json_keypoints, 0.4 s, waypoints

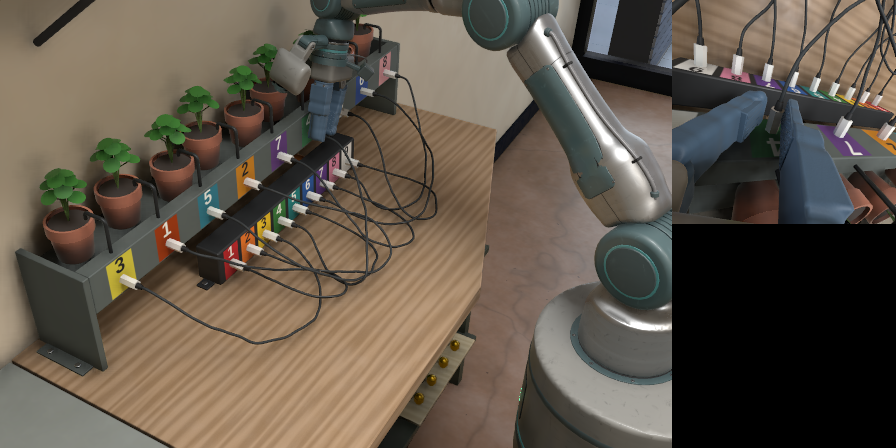R 663 -140 138, 0 30 -95, 2 95 30, 21. Base. Camera -9 1009 886, 39 -71 -58, -87 -49 1
{"arm": {"points": [663.7, -175.9, 252.4, 662.8, -159.4, 131.9, 663.7, -120.7, 144.0]}, "base": [0.0, 0.0, 0.000]}

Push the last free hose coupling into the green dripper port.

{"arm": {"points": [651.2, -178.0, 271.1, 650.7, -162.3, 150.4, 651.7, -123.6, 162.3]}}
